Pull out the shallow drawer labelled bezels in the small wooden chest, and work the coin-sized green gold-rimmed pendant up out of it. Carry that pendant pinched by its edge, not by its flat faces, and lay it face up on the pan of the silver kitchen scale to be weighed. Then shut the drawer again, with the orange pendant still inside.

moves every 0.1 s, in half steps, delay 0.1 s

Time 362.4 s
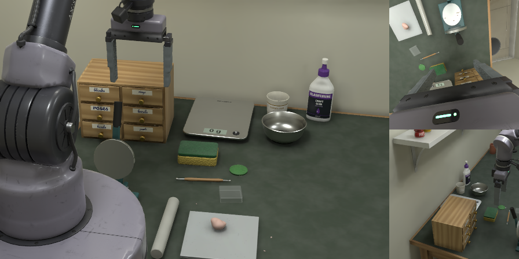C529 R475648579500600500402500518110e459541511

hold
R498504503503500499500
R494512510506500499500
R483526523514498497500
R474542538521496497500
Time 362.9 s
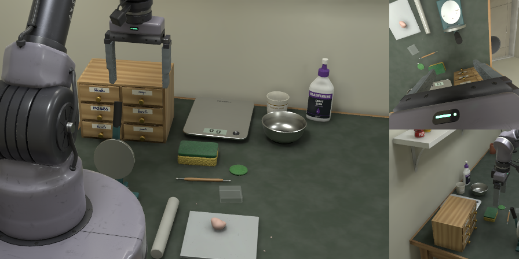C529 R474651581501600505402500518110e458542511

R466554547528496496500
R462564554534496495500
R459564554536494495500
R460562553534496495500
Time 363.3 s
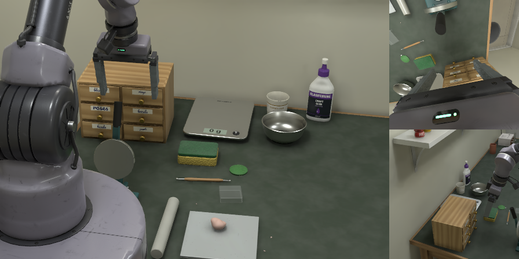C529 R466664593504596527401500514110e454545516

R466554547531496496500
R472544537525496497500
R480530525520498498500
R487518518514498500500
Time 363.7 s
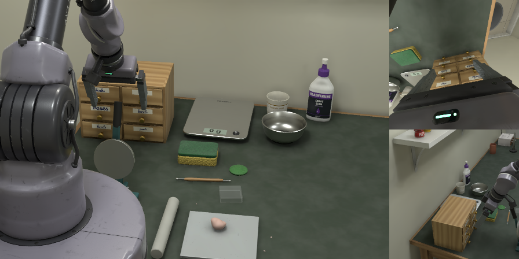C529 R460674601506590544401501512110e451551521

R490510508
R496504502
hold
hold
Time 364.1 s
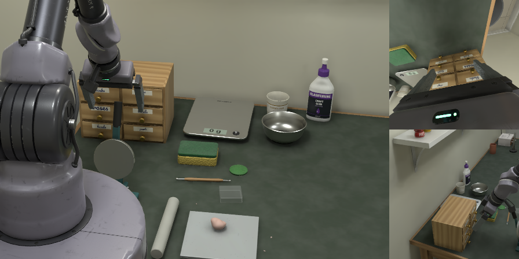C529 R459675602506588546401500512110e451552522

hold
R508504498497500501460
R514510497493500500460
R524518496485500502460
R532524494477500502500
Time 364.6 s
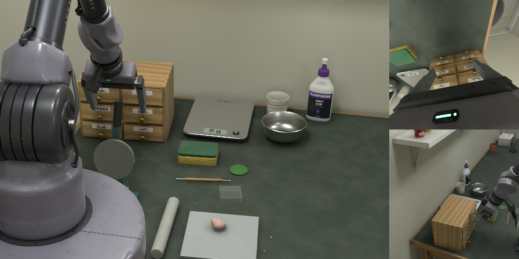C529 R461677601506590543401501512104e453554523

R539530494475500503460
R541532495475500503460
R538532500482502503460
R529530506490502501464
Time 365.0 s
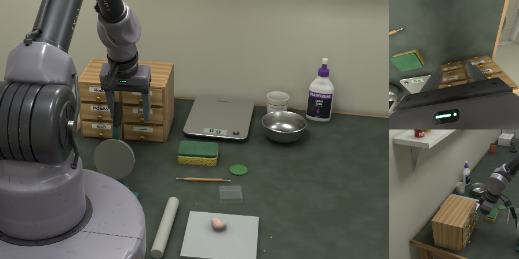C529 R469683601503597526401500512053e458562528

R520526517498500499500
R510520525506500499500
R504514524508500498500
R503506518507500500500
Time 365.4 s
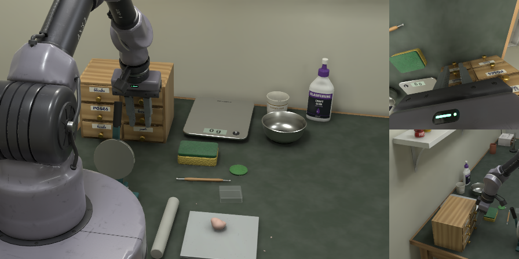C529 R473689604503597525401500512028e460568531

R501502510
hold
R500500500
hold
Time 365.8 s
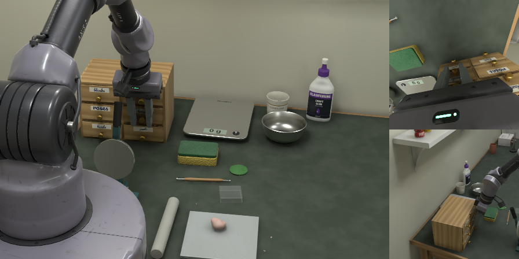C529 R473689606503596528401500512028e460568531

hold
R500500500500500500472
hold
hold
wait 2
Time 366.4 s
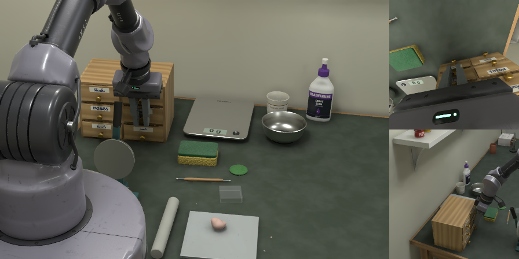C529 R473689606503596528401500512013e460568531

hold
R499500497498500499500
R500500493497500498500
R499500483493500500500
R496500472487500501500
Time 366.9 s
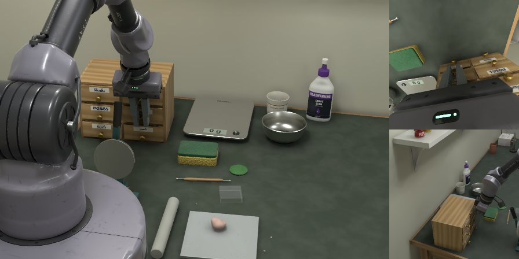C529 R473689605504596526401501512013e460568531

R496500462482500503500
R495500455479500503500
R494500449477500502500
R495500445477500502500
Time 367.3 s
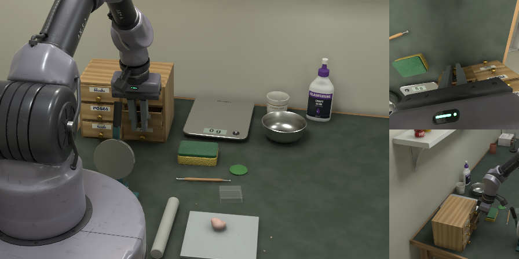C529 R472689597502599514401500512013e460567530

R495500447479500503500
R495500452482500503500
R496500462486500500500
R497500475
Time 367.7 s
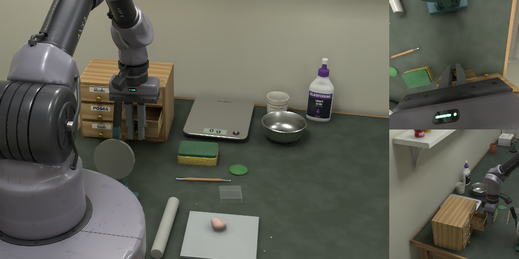C529 R471689586500600500401500512013e460565529

R499500487496500500515
R500500493
hold
hold
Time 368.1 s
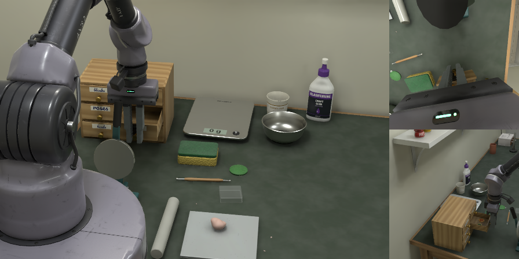C529 R471689584500600498401501512017e460565529

hold
hold
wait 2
R500490500502500501500
R500476500504500500500
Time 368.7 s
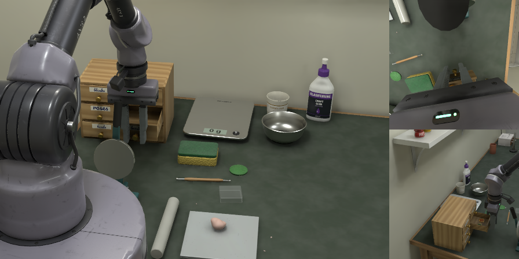C529 R471688584500600498401500512028e460564529

R501456503510500499500
R499444509514500500500
R501450517517500499500
R504464528520500498500
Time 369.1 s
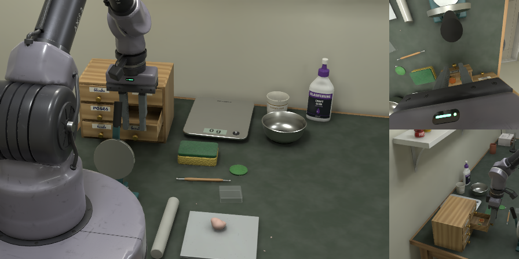C529 R471678586501600508401500512028e459555523

R505480541525500497500
R505492545528500496500
R506498544525500497500
R504502538520500498500
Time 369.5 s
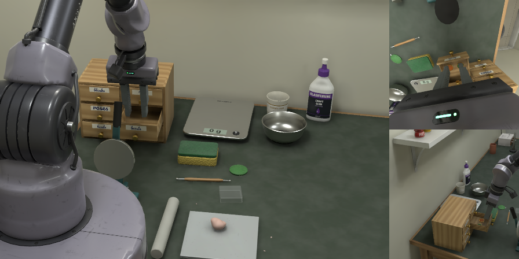C529 R472675595503596527401500511028e459553521

R503502525514500500500
R502502515510500499500
hold
R501500503
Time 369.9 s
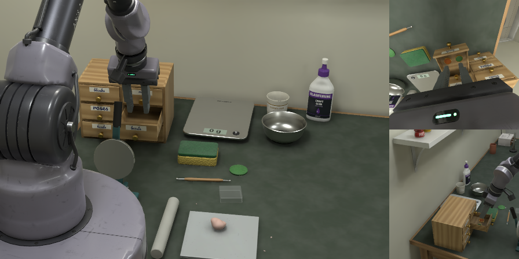C529 R472675599504594534401500511028e459553522

hold
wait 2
R494508501500504500500
R489516503498506499500
R483526504498506499500
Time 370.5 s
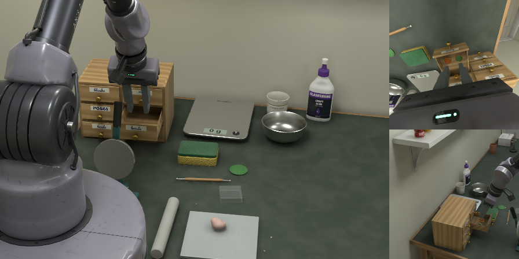C529 R472676599504594534401500513028e458554523

R482534503497506501500
R486538503497506501500
R492538502
R494530501
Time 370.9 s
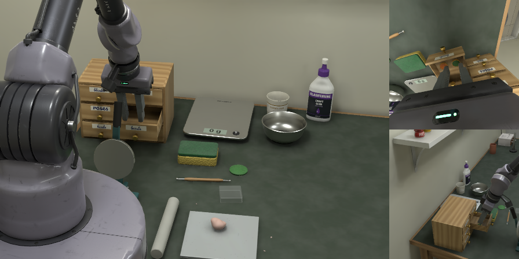C529 R469684600506595531402500518028e456560527

R499522502
R500514504
R501506510
R501500513503500499500
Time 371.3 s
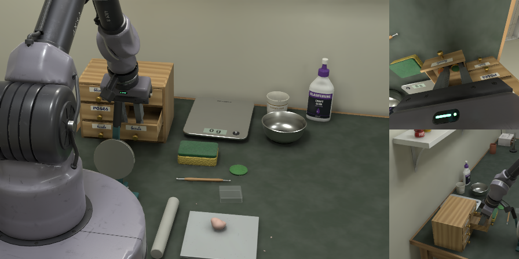C529 R468688601506595531402500517028e456563529

R502500515
R501502517503500499500
R502502515503500499500
R502500508
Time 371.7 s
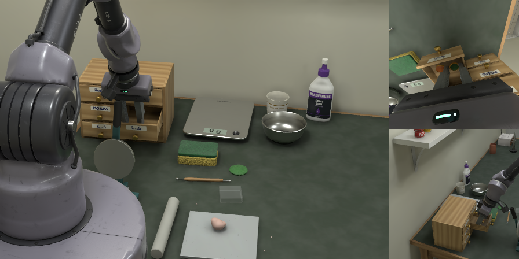C529 R469688604506594533402500517028e456564530

hold
hold
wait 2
R500502500
R500502500502500501497
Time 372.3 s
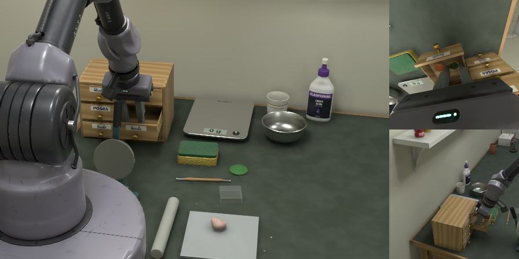C529 R469688605506594534402500517028e457565530

hold
R500500500500500500500
R500500500500500500497
hold
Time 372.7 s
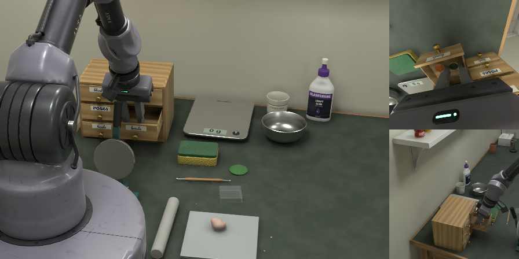C529 R469688605506594534402500518025e457564529

hold
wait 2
R499490497
R500478496
R500462488498500499500
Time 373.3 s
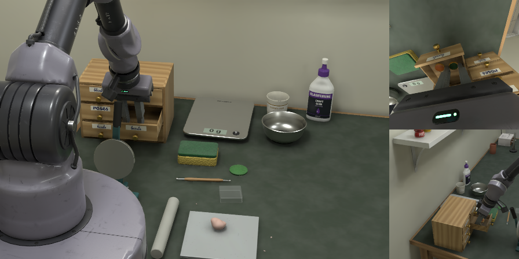C529 R469687604506594534402500518025e457563528

R502452485
R507450481500502500500
R517454477
R536464473501506498500
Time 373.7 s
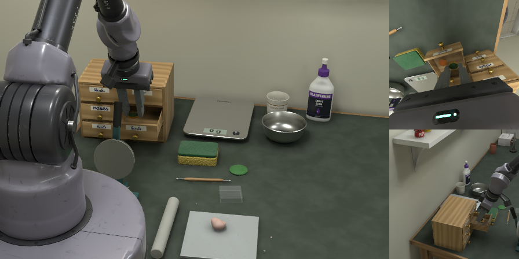C529 R470677601506594534402500518025e457554522

R556474474503510499500
R572486484504510500500
R583498496506510499500
R587514512504512498500
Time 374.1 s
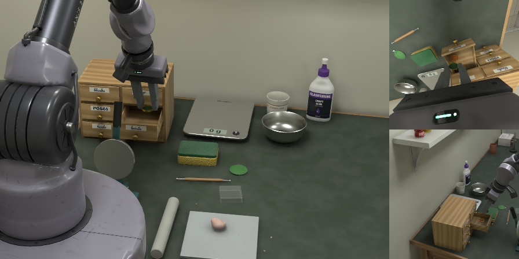C529 R483672596509593537403499525025e464551519

R588522529507512497500
R582530547509510496500
R574534558510508495500
R566536568513508494500
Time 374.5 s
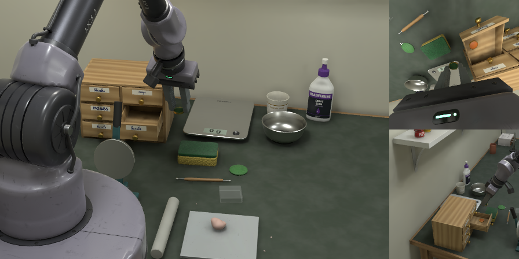C529 R501677604513590540405499532025e472562524

R557538574516506493500
R553538578516506493500
R547538579516506493500
R542536576516506493500
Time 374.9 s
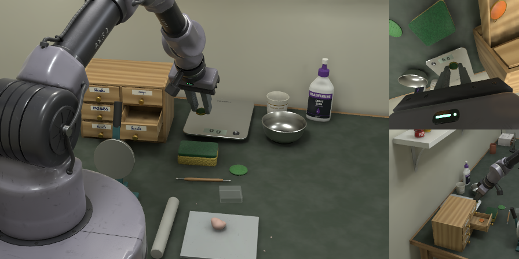C529 R514685620519586548407500537025e477580530

R539534569514504492500
R529532559511502493500
R521528546509502496500
R513520532
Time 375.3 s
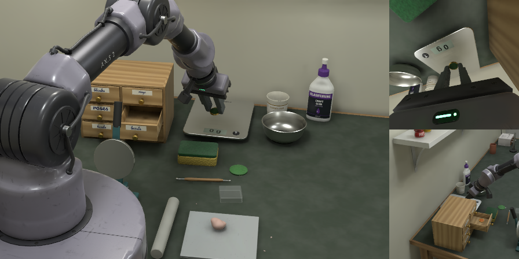C529 R522693633523581554408500539025e479599534

R507512519
R502506508
hold
R499500502
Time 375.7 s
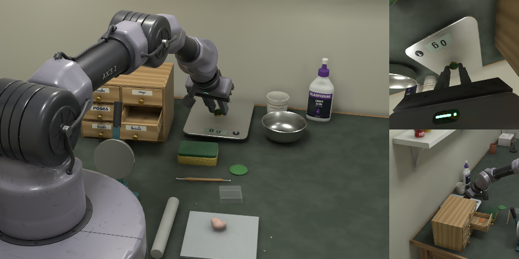C529 R523695637524580555408500539025e479604534

hold
hold
hold
R502506504501500498500
R504512505
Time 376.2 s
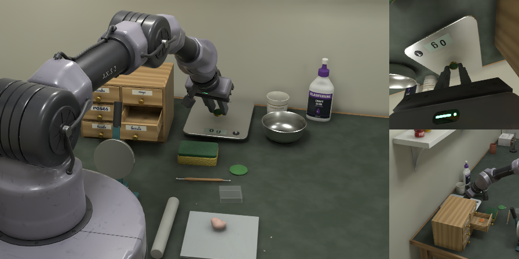C529 R523695637524580556408500539025e479605534

R502518504
R502516504503500499500
R501512503
R502506501500500500511
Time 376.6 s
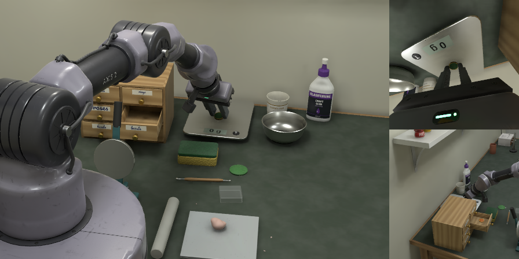C529 R524698638524579556408500539025e479609534

hold
R500502500
hold
hold
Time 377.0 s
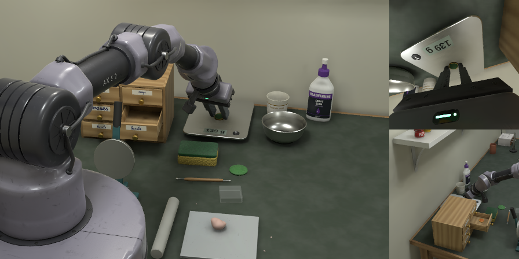C529 R524699638524579556408500539036e479610534

hold
hold
hold
R495490492
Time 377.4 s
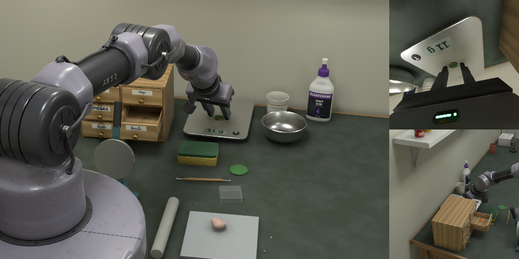C529 R524699638524579556408500539036e479610534

R492480483499500502500
R482466468496498502500
R471460451492496505500
R460454439488496504500
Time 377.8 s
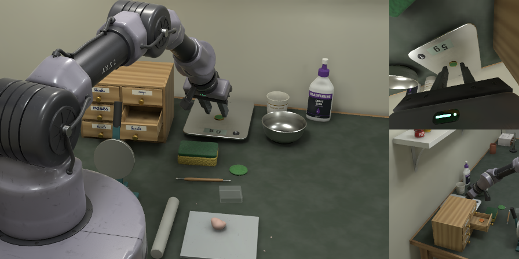C529 R520692631522581555408500538036e479593533

R455452432485496505500
R451452424483494508500
R447454419481494507500
R442458419480494506500
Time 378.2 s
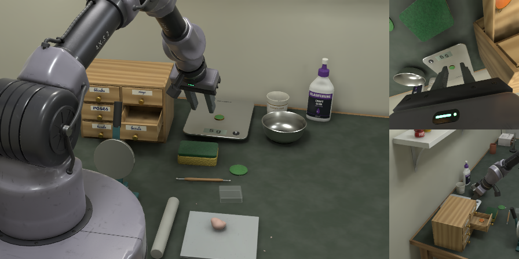C529 R509682615517587547406500535036e475570527

R438462421479492508500
R433468422479492508500
R429476422477492507500
R422488425476490508500
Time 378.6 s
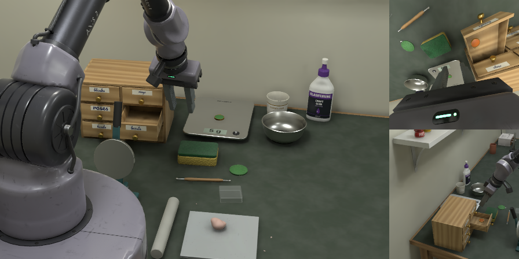C529 R495675598511593535404501529036e468555521

R419498430476490508500
R421506438477490507500
R424512448478488505500
R441516463481488504500
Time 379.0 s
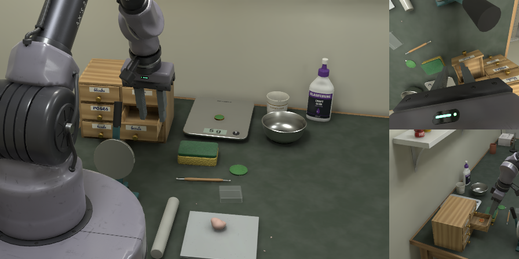C529 R478675584505598521402500521036e461550518

R457520478485488505500
R472532492486488503500
R483542504487490501500
R491536506492494502500
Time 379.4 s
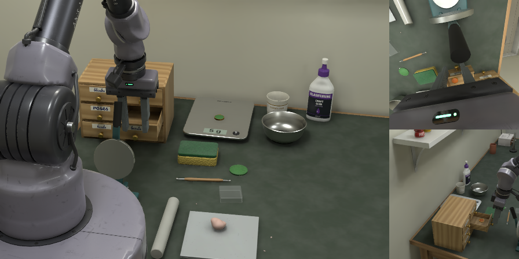C529 R471682582502599511401501513036e459555523

R497524505496498502500
R499510502
R502504501
hold
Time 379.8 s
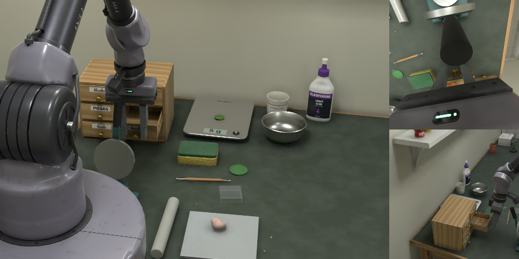C529 R471685583501600509401500512036e459557525

hold
hold
R500500507500498500500
R501498517
R501498524
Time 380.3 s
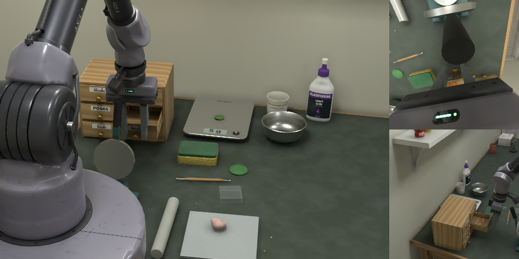C529 R471685584501600509401500511036e460558525

R502500527
R504502535506500499500
R505502545508500498500
R506502551510500499500
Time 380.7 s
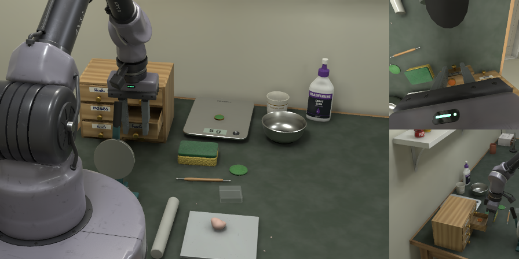C529 R471685591501599511401500511036e460562528

R505500555513500499500
R506500551511500497500
R506500546510500499500
R504502538
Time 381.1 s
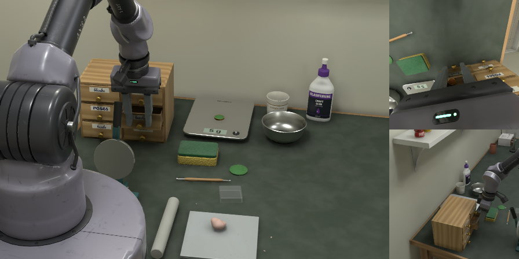C529 R473685601502598517401500512036e460567530

R502502530504498500500
R502500520
R501500513503500499500
R502500508
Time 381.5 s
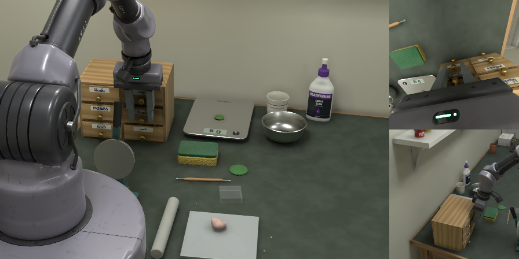C529 R473685607502598519401500511036e460570532

R500500507
hold
hold
hold
